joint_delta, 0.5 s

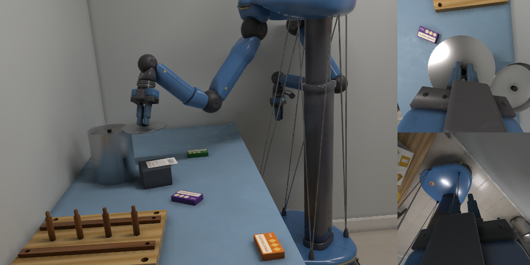R joints -3 -40 141 0 -101 0, 193 -210 42, 0 0 -100, 5 -100 0, 21. L joints 66 35 98 -19 -113 33, 248 758 247, -15 39 -91, 94 33 -1, 16. Torso joints 678. Base. Camera -797 1703 574, 61 -74 -27, -78 -62 -8

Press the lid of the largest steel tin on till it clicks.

R500499501500501500500 L438575402493515537484 B500500500
